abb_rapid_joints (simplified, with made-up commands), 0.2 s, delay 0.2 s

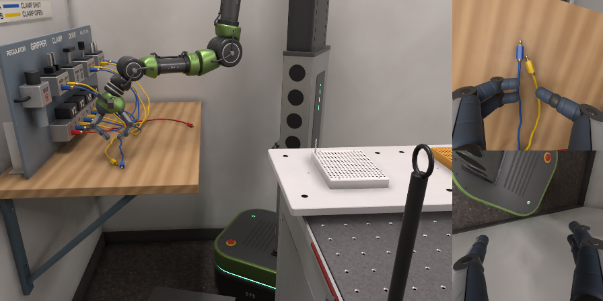R joints 1 -30 44 -23 -29 -10, 5 -217 624, 37 16 -92, 78 48 40, 126, tips 0 -75 146, 12 74 147, -12 74 147. L joints 57 2 89 1 -49 157, 318 640 923, -15 20 -97, 78 63 1, 22, tips 0 20 130, 12 -19 131, -12 -19 131. Torso joints 799. Base. Camera -541 1504 1346, 43 -82 -37, -89 -46 -1
T_ROB_R: MoveAbsJ [0.8,-29.6,44.3,-22.5,-29.4,-9.6], v10, fine, tool0;
T_ROB_R: g_MoveTo 126.1;
T_ROB_R: Set_thumb [0.0,-74.9,145.6];
T_ROB_R: Set_index [11.5,73.7,146.7];
T_ROB_R: Set_middle [-11.5,73.7,146.7];
T_ROB_L: MoveAbsJ [56.6,2.2,89.4,0.9,-49.1,157.0], v10, fine, tool0;
T_ROB_L: g_MoveTo 21.9;
T_ROB_L: Set_thumb [0.0,20.0,129.6];
T_ROB_L: Set_index [11.5,-19.1,130.9];
T_ROB_L: Set_middle [-11.5,-18.7,130.5];
Set_torso [799.3];
Set_base [0.0,0.0,0.0];

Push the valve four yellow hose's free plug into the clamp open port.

T_ROB_R: MoveAbsJ [0.8,-29.6,44.3,-22.6,-29.4,-9.5], v10, fine, tool0;
T_ROB_R: Set_thumb [0.0,-74.8,145.6];
T_ROB_R: Set_index [11.5,73.6,146.8];
T_ROB_R: Set_middle [-11.5,73.6,146.8];
T_ROB_L: MoveAbsJ [56.1,2.5,87.0,-3.5,-47.3,162.6], v100, fine, tool0;
T_ROB_L: g_MoveTo 21.7;
T_ROB_L: Set_thumb [0.0,19.5,129.6];
T_ROB_L: Set_index [11.5,-19.0,130.9];
T_ROB_L: Set_middle [-11.5,-19.0,130.7];
